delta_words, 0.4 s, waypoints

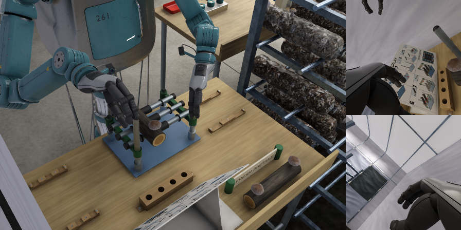R -80 565 552, 51 57 -64, 36 -82 -45, 35, tips 15 22 124, 24 72 125, 6 72 126. L 104 789 834, 7 97 -24, 22 22 95, 78, tips 15 0 125, 24 -93 126, 6 -93 125. Base. Camera 1066, 2 70 71, 100 -3 0

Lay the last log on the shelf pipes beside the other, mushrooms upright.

R right 0 close 1t500500500i500499500m500500500 L right 139 up 21 near 50 tipnear 6 ccw 24 tipleft 6 close 1t500500500i500501500m500500500 B500500500
